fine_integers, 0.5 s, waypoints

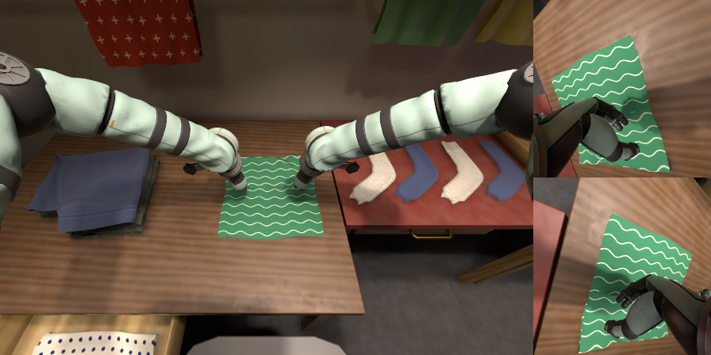R 577 -116 832, 75 -22 -63, -43 56 -71, 32, tips 13 17 105, 18 61 105, 4 62 105. L 575 94 830, 75 22 -62, 43 56 71, 31, tips 13 -18 105, 18 -62 105, 4 -62 105. Base. Head 0 41. Camera 161 0 1330, 63 0 -78, 0 -100 0
57719,-11603,83159,-9766,21508,-7411,3153,1283,1740,10453,1788,6147,10534,360,6160,10544,57541,9432,82982,9754,21501,7444,3135,1250,-1763,10465,1802,-6154,10549,356,-6161,10549,0,0,0,-13,7224

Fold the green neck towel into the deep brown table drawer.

60402,-11123,84038,-3030,24511,-6288,3202,1291,1629,10453,1788,6256,10534,362,6176,10541,60306,8907,83900,3150,24532,6349,3219,1250,-1663,10465,1799,-6170,10547,358,-6178,10546,14,0,0,-13,7205
